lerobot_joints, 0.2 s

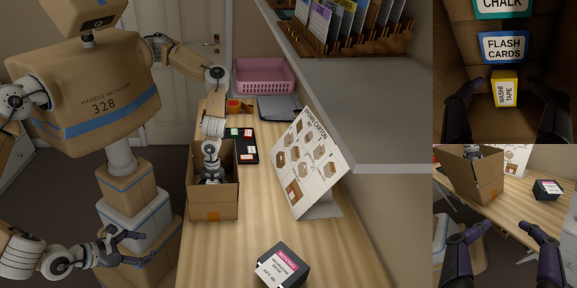R joints 25 54 -33 86 -54 20 119, 415 -248 168, 30 81 -50, 94 -35 0, 50, tips 0 -33 146, 0 33 146. L joints 76 7 -113 73 -54 -8 10, 411 93 54, 9 -13 -99, 83 56 0, 76, tips 0 47 146, 0 -46 147. Torso joints 618. Base. Camera 854 -513 872, -46 66 -60, 83 56 -2
{"right_j1.pos": 24.6, "right_j2.pos": 53.8, "right_j3.pos": -32.7, "right_j4.pos": 86.3, "right_j5.pos": -54.3, "right_j6.pos": 20.2, "right_j7.pos": 119.1, "right_grip.pos": 39, "right_thumb_x.pos": 0.0, "right_thumb_y.pos": -33.4, "right_thumb_z.pos": 145.9, "right_index_x.pos": 0.0, "right_index_y.pos": 33.0, "right_index_z.pos": 146.4, "left_j1.pos": 76.4, "left_j2.pos": 7.3, "left_j3.pos": -112.8, "left_j4.pos": 72.6, "left_j5.pos": -53.6, "left_j6.pos": -7.9, "left_j7.pos": 9.9, "left_grip.pos": 61, "left_thumb_x.pos": 0.0, "left_thumb_y.pos": 47.0, "left_thumb_z.pos": 146.2, "left_index_x.pos": 0.0, "left_index_y.pos": -46.1, "left_index_z.pos": 146.8, "t1.pos": 617.5, "forward.pos": 0.0, "left.pos": 0.0, "turn_left.pos": 0.0}

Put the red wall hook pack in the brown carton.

{"right_j1.pos": 24.6, "right_j2.pos": 53.8, "right_j3.pos": -32.7, "right_j4.pos": 86.2, "right_j5.pos": -54.3, "right_j6.pos": 20.2, "right_j7.pos": 119.0, "right_grip.pos": 39, "right_thumb_x.pos": 0.0, "right_thumb_y.pos": -34.1, "right_thumb_z.pos": 145.7, "right_index_x.pos": 0.0, "right_index_y.pos": 32.6, "right_index_z.pos": 146.6, "left_j1.pos": 77.0, "left_j2.pos": 7.4, "left_j3.pos": -113.1, "left_j4.pos": 73.4, "left_j5.pos": -53.6, "left_j6.pos": -7.7, "left_j7.pos": 10.6, "left_grip.pos": 61, "left_thumb_x.pos": 0.0, "left_thumb_y.pos": 47.7, "left_thumb_z.pos": 146.1, "left_index_x.pos": 0.0, "left_index_y.pos": -47.3, "left_index_z.pos": 146.7, "t1.pos": 617.7, "forward.pos": 0.0, "left.pos": 0.0, "turn_left.pos": 0.0}
